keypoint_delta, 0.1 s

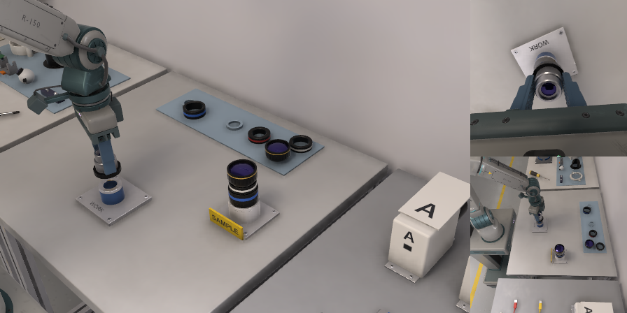R -270 592 843, 0 100 0, -47 0 88, 39. Camera 683, -3 58 82, 100 6 0

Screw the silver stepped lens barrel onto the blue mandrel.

R500507497497499505504499493
